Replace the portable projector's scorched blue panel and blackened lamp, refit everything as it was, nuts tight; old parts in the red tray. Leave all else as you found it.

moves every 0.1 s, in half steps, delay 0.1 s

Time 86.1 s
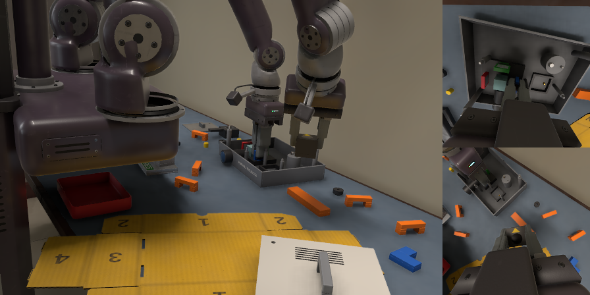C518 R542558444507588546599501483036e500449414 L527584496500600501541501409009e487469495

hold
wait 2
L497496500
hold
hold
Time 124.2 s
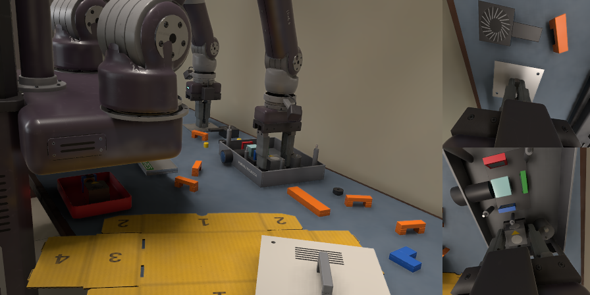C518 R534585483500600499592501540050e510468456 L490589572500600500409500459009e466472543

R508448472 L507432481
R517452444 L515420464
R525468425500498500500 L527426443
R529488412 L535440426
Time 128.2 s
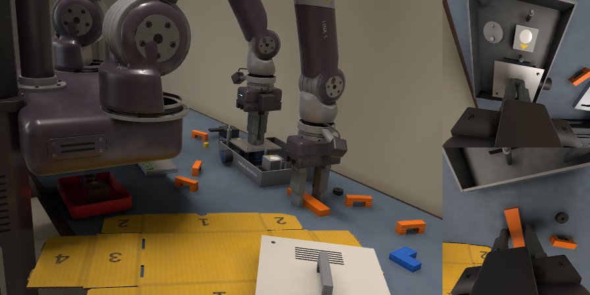C518 R547589447500600500591500541038e522467436 L525579504500600500409500459009e484465500

hold
R499498499500500500462 L497502500500500500517
hold
hold
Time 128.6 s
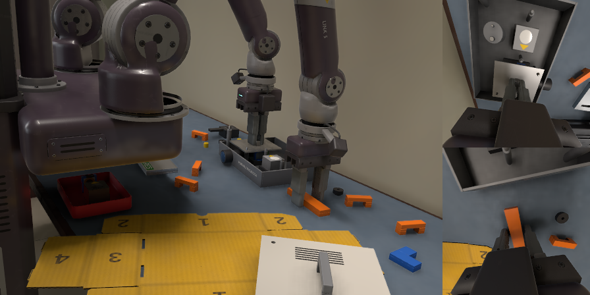C518 R547590447500600500591500541024e522467436 L525579504500600500409500459023e484465500

hold
L500496500
L499476501
L493452504
L471438519
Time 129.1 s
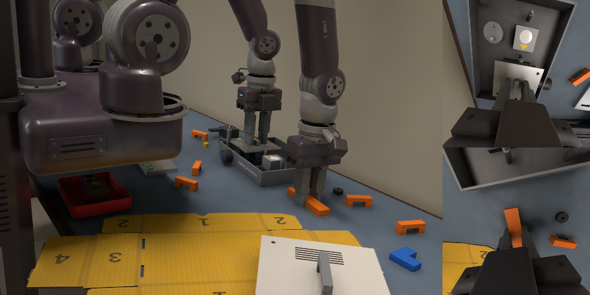C518 R547590447500600500591500541023e522467436 L525577504500600500409500459026e483464500

L448436536
L430456552
L418484562
L416512564
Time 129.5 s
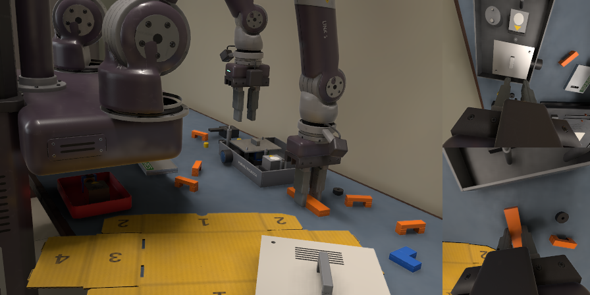C518 R547590447500600500591500541023e522467435 L515565511501600500409501459026e472453503

L419534561
L433556549
L448570536
L468568522
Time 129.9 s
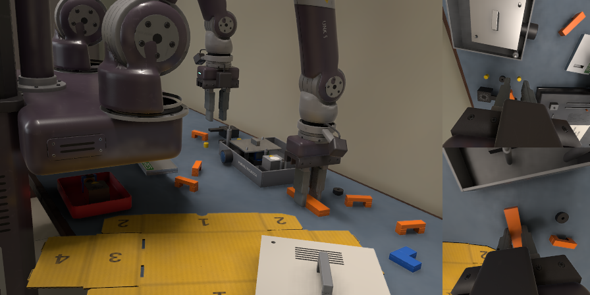C518 R547589447500600500591500541023e522467435 L499572524500600499409500459026e467454511

L486554509
L493532502
hold
hold
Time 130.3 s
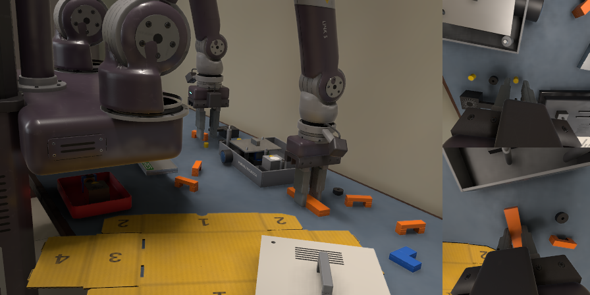C518 R547590447500600500591500541023e522467435 L495584526500600500409500459026e472461516

hold
L500504500
L500512500500498500500
L497518500
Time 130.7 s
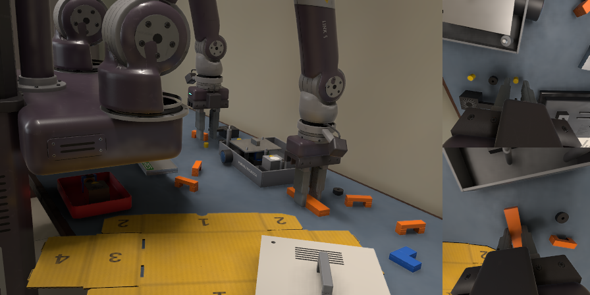C518 R547589447500600500591500541023e522467436 L495584526500600500409500459026e472461516

L497520500
L500518500
L500514500
L499506499
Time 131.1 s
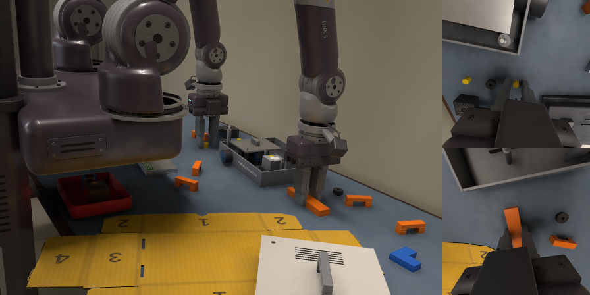C518 R547590447500600500591500541023e522467435 L495589527500600500409500458026e474465517

hold
hold
hold
L500498500500500500474
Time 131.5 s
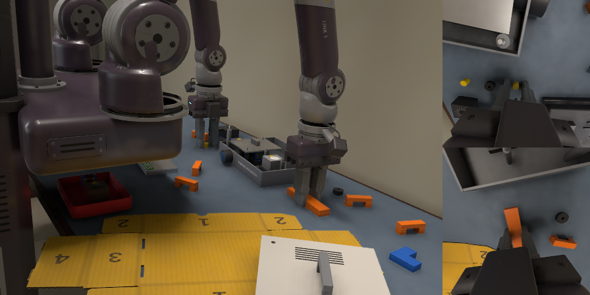C518 R547590447500600500591500541023e522467435 L495590526500600500409500458026e475466517

hold
hold
hold
L497488500
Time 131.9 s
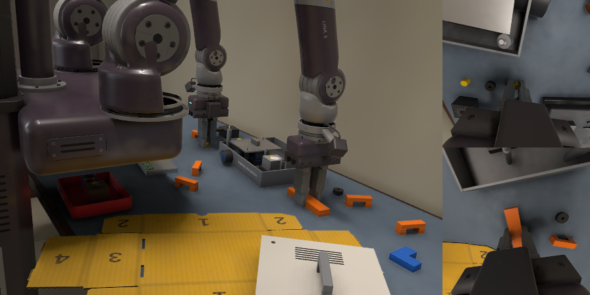C518 R547590447500600500591500541023e522467436 L495589526500600500409500458012e475466517

L497466500
L503440494
L507420487
L516418471
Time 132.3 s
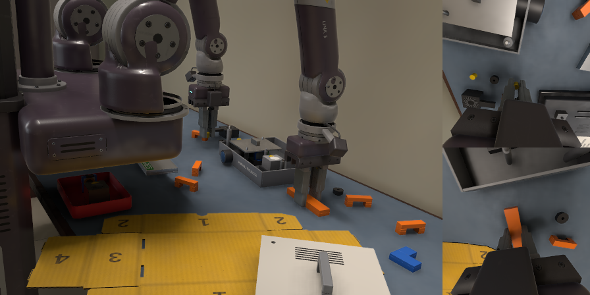C518 R547590447500600500591500541023e522467436 L495580526500600500409500458012e471460515

L529424453
L541442437
L552466425
L556488418
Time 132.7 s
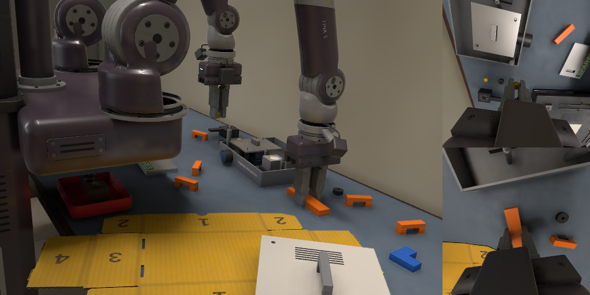C518 R547589447500600500591500541023e522467436 L503566515500600501409500458012e465450506

L556504418
L554518421
L548530430
L536538446499502499500
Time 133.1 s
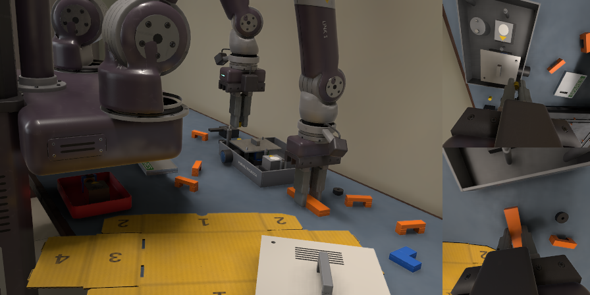C518 R547590447500600500591500541023e522467436 L515568498499600501409499458012e473454497

L521540467
L508532486
L501514496
L499502499
